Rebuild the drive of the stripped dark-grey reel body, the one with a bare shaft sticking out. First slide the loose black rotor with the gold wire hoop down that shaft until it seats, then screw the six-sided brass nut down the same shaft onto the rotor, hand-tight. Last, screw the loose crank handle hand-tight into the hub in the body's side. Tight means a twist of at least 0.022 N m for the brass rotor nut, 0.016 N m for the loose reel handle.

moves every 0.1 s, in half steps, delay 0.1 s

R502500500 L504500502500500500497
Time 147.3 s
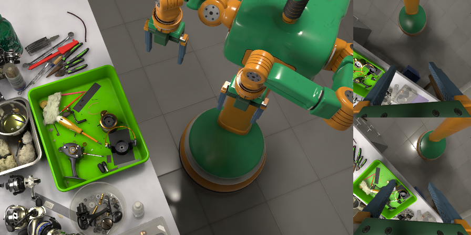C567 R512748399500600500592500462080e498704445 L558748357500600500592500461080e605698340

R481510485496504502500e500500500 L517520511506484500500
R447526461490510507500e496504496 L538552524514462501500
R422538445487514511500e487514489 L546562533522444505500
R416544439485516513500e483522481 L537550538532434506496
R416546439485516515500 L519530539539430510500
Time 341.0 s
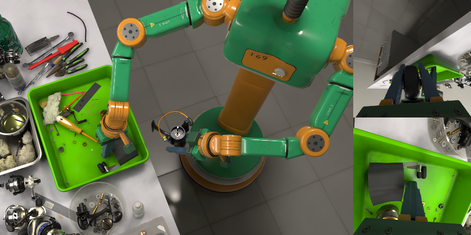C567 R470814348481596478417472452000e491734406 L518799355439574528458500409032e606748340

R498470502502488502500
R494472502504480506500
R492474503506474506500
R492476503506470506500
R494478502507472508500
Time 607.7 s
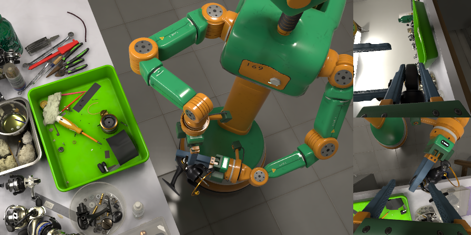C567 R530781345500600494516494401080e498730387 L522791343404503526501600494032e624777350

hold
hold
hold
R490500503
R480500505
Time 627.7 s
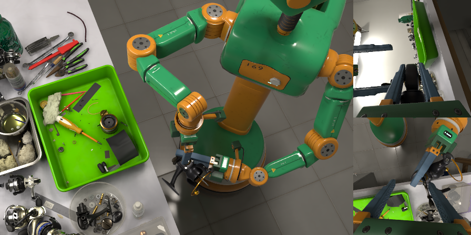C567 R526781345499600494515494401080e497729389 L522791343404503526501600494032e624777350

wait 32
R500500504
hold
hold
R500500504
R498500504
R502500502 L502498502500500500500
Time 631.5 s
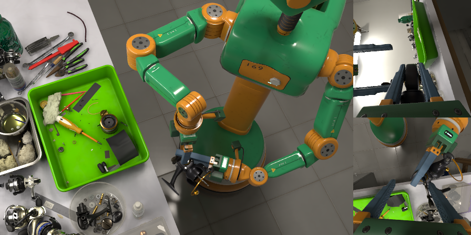C567 R526781345499600494515494401080e497729389 L521791343404503526501600494032e624777350

hold
hold
R502498502
hold
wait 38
R504464504500502500500
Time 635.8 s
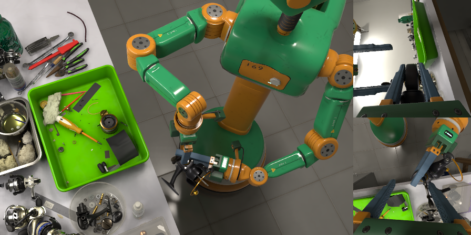C567 R526781345499600494515494401080e497729389 L521791343404503526502600494032e624777350

R506434504500508498500
R510438503499528492500
R512460501499552488500
R514474499497568484500
R516482497495576482484
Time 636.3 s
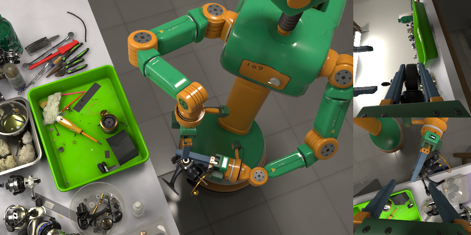C567 R527770345503600493495494400080e498724389 L522791344404503526501600494032e624777350

R516490495493584480500
R516494493491590481466
R516498493487594481500
R514498493485596483477
R511498491481596485500e493492516
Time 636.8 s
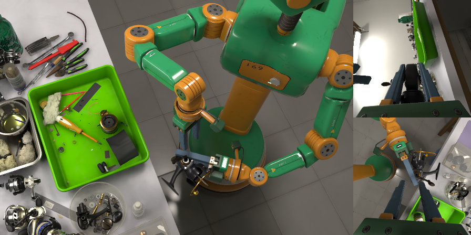C567 R531767344510598481425495434034e495724393 L521791343404503527502600494032e624777350

R511498491479594487500e499488508
R510498493477594491500e509484491
R508496493478596495500e520480473
R506496494476596500500e533476456
R506498496476594502500
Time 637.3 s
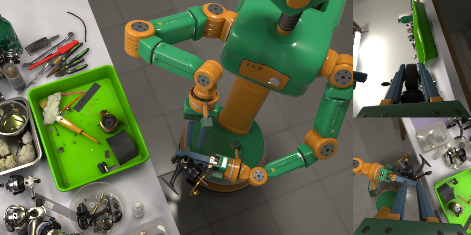C567 R533767341492592461401498515020e496721393 L521791344404503526502600494032e624777350

R504504498478586503500e557470444
R502510498480576505500e561460454
R500518500484566505500e562462464
R498524500488554505500e556474470
R496532498492536503500e538496475
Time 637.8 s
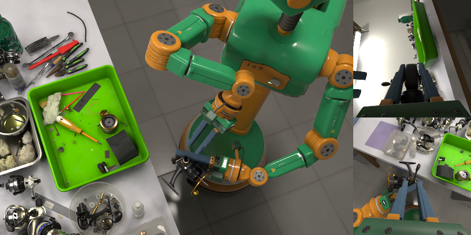C567 R533769340458583464438503578020e511712380 L522791343404503526501600494032e624777350

R492540497494520502500
R490540497
R490536495
R490528495500500498500
R490522497
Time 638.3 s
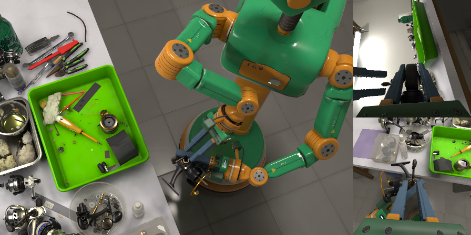C567 R530779339450581469453505588020e516714375 L522791343404503526502600494032e624777350

R494512498
hold
hold
hold
hold
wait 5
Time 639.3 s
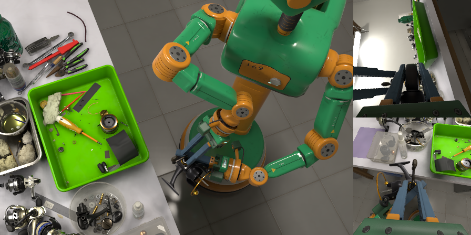C567 R529782338451581469453505588020e515716375 L522791343404503526501600494032e624777350

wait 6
R500502504
R500504504
R502502504
hold
hold
R500500502500500500480
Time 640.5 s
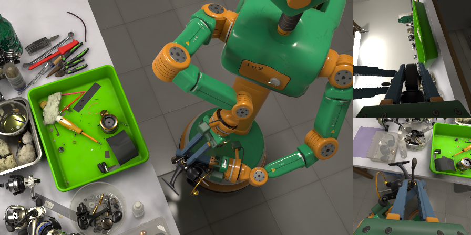C567 R529782338451581469453505588020e515716375 L522791343404503526501600494032e624777350

hold
hold
hold
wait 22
L502500502498500500510
L502500502498500500506
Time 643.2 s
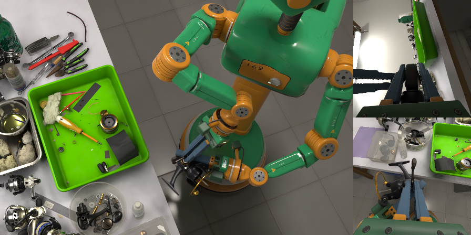C567 R529782338451581469453505588007e515716375 L522791343404503526501600495032e624777350

hold
hold
R502498502
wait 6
L500500502
hold
L500498502
hold
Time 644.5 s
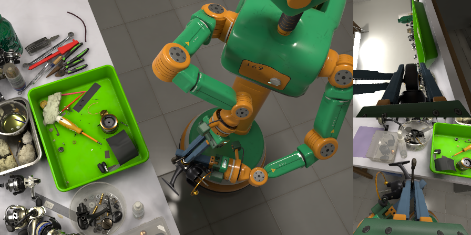C567 R529783338451581469453505588007e515717375 L521791343404503526501600494038e624777350

hold
L520498499e517494491
L540498495e535490488
L554498493e545488489
R500498504 L558498492e548488493
R485498509 L562498494e550490497
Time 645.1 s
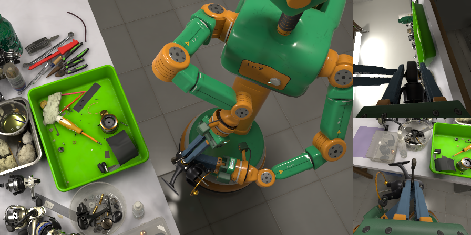C567 R529783338451581469453505588007e515717375 L528791342404503526502600494038e631775348

R465496514 L566498494500500502506
R449490517500496500500 L568498496
R437484516502492500500 L572498495500502500505
R431482516504492500500 L580498495
R429480515504490500500 L580498497
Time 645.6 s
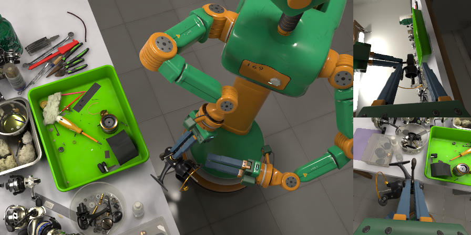C567 R519781341453582468450505587007e505716383 L546791340403503526502600494048e645772349

R425478513502488500500 L552498499500500502500
R421478513502488498500 L520498501
R415482512504488498500e467510576
R413486512504486500500e475514572
R415488512504486500500e480520563
